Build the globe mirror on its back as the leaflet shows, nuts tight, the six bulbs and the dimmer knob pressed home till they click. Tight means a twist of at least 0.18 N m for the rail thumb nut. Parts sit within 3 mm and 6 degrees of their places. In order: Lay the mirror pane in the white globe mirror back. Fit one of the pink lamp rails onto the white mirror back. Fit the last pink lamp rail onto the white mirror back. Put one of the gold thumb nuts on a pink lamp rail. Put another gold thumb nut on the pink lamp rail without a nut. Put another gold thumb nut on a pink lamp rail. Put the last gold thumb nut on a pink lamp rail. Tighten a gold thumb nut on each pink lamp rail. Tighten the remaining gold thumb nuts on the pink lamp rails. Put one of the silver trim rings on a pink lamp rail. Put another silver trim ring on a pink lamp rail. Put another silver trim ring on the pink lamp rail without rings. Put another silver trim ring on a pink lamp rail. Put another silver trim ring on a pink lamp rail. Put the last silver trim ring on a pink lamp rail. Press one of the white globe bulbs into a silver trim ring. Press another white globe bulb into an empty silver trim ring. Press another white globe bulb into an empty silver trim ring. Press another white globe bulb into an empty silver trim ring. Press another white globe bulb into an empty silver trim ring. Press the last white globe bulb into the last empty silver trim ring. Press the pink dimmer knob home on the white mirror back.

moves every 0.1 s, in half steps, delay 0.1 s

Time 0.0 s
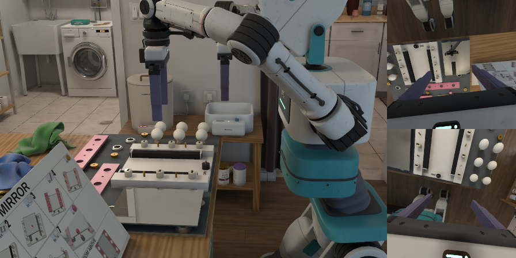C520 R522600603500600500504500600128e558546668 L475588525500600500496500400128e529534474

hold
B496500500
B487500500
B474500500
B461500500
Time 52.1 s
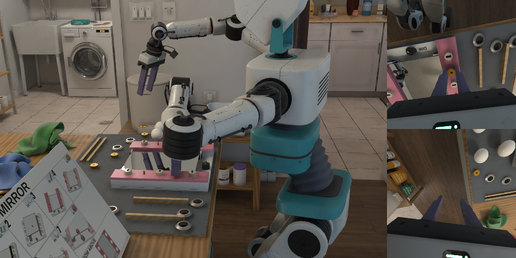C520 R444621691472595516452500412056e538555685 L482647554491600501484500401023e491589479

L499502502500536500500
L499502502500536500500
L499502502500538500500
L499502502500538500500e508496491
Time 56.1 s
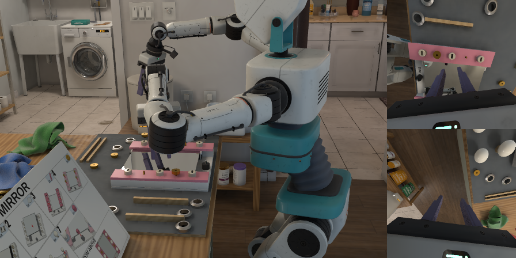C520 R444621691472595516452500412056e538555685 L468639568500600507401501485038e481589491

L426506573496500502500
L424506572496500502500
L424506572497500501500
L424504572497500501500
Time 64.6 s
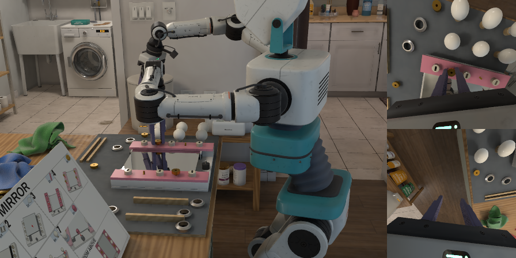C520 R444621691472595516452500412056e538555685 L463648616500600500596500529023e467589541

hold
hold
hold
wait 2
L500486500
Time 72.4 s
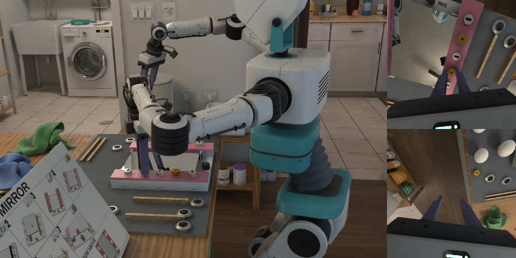C520 R444621691472595516452500412056e538554685 L457647556500600500532500405025e484590487

L500502500500584500500
L500502500500602500500
L500502500500606500500e499496502
L500502500500606500500
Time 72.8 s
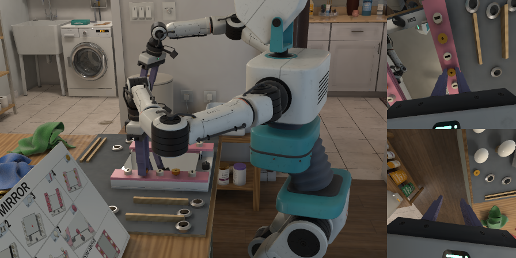C520 R444621691472595516452500412056e538554685 L457648556500600500471500404025e484590487

L498502499500606500500
L498502499500606500500
L498502499500606500500
L498502499500606500500
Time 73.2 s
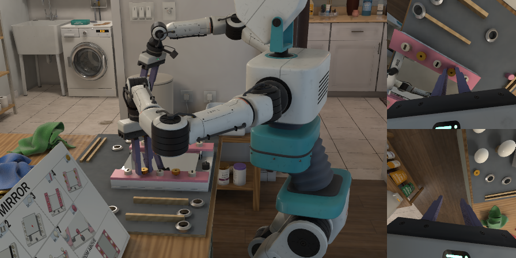C520 R444621691472595516452500412056e538554685 L457648556500600500411500455025e484590487

L498502499500606500500e499496502
L498502499500608500500
L498502499500606500500
L497502501500606500500
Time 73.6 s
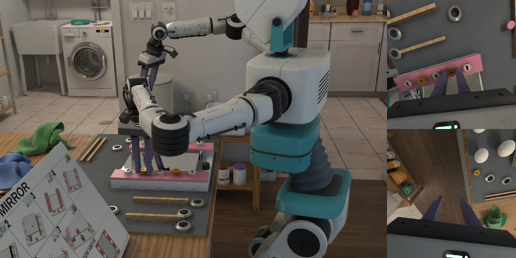C520 R444621691472595516452500412056e538554685 L457648556500600500406500534025e484590487

L497502501500606500500
L497502501500606500500e499498502
L497502501500606500500
L497502501502606501500
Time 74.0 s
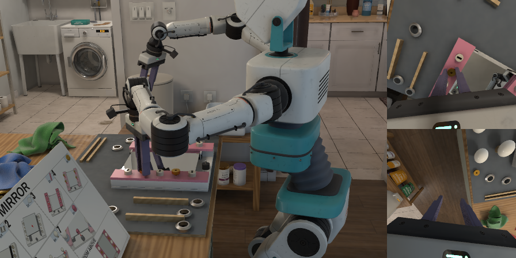C520 R444621691472595516452500412056e538554685 L457648556500600500459500591025e484590487

L497502501502606501500
L497502501502606501500e500496500
L497502501500608500500
L497502501500608500500
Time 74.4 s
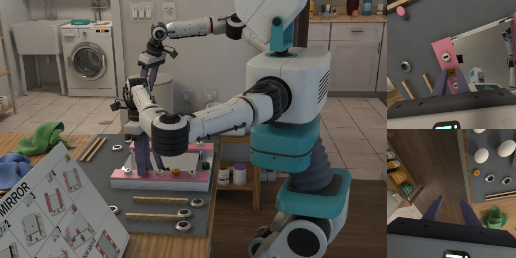C520 R444621691472595516452500412056e538554685 L457648556500600500538500593025e484590487

L496502502502598501500
L496502502502560501500
L497502501502522501500
hold
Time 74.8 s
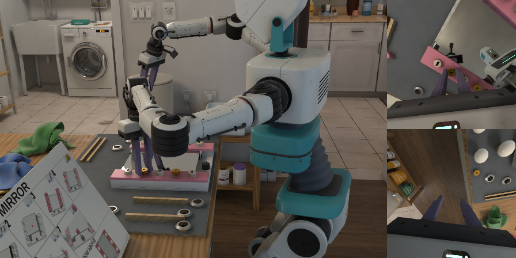C520 R444621691472595516452500412056e538554685 L457648556500600500582500557025e483591487

hold
L500500500500500500500
hold
hold
hold
L500500500500500500513
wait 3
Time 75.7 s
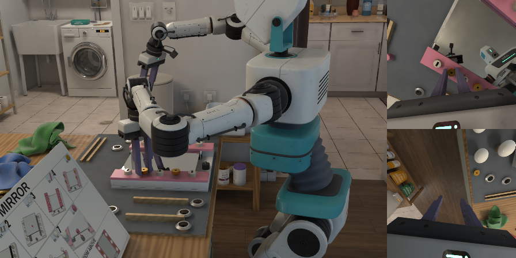C520 R444621691472595516452500412056e538554685 L457648556500600500583500556025e484591487

hold
hold
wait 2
L499488502500498500500
L497472501500494500500
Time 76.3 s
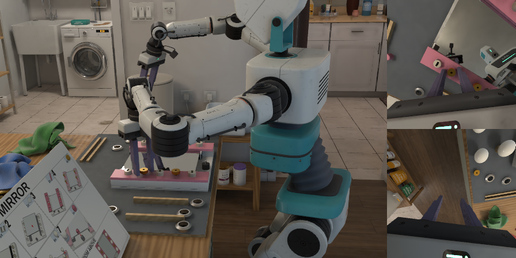C520 R444621691472595516452500412056e538554685 L457647556500600500583500556038e484590487

L497458501500476500500
L499452502500462500500
L502454501500472500500
L500464500
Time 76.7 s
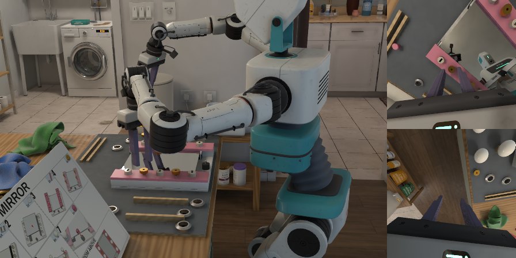C520 R444621691472595516452500412056e538554685 L457638557500600500571500571038e483588488

L500482500500498500500
L500496500
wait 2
B500500501
B500500508
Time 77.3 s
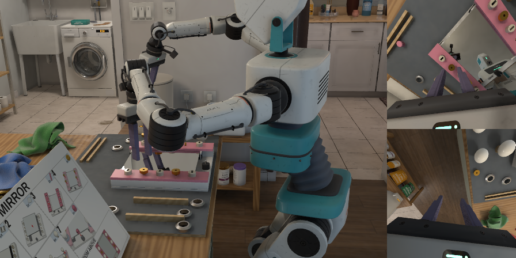C520 R444621691472595516452500412056e538554685 L457635556500600500569500572038e482587488

B500500520
R499500497 L501500498 B500500535
B500500548
R498500496 L499500497 B500500559
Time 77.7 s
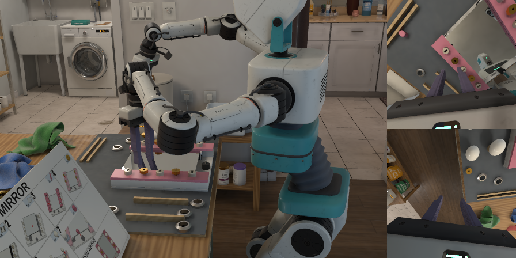C520 R436621680470595513459500409056e533554682 L460635547500600500563500578038e488587483

B500500566
L501500498 B500500571
B500500572
B500500569
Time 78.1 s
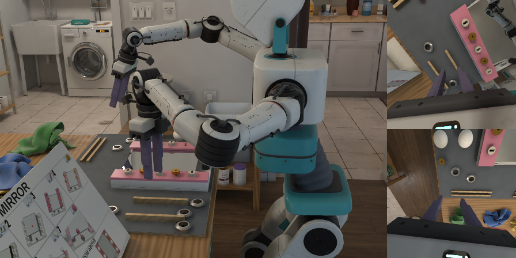C520 R420621647469595507478500402056e514555670 L470635522500600500546500589038e510587466

R500500500 B500500564
B500500556
B500500545
R501500503 B500500532
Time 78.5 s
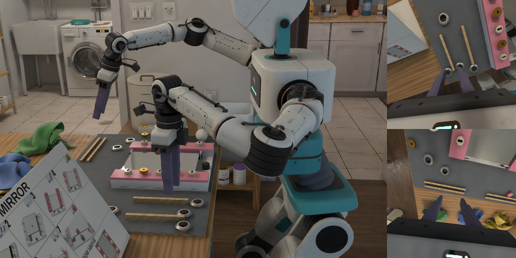C520 R411621616468595501497500400056e498555655 L484635502500600500528500596038e535587454

R500500504 L499500502 B500500518
hold
R500500504 L498500503
hold
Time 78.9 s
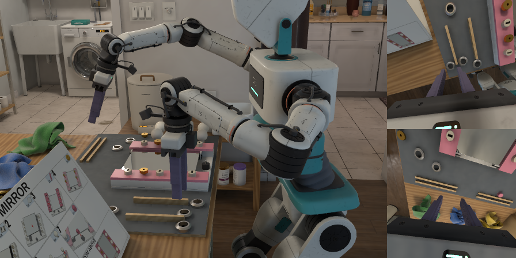C520 R409621608468595500501500400056e494554650 L487635498500600500524500597038e543587452

hold
hold
R509506512500498500484
R520512530501494498500
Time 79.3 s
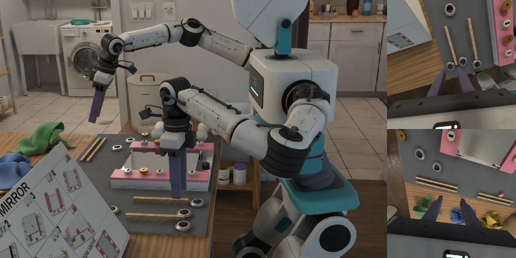C520 R410621609468595499502500400056e494554650 L487635499500600500524500597038e543587452

R535520555500480493500
R551530571501464487500
R561538583504452481500
R565538588506442478500
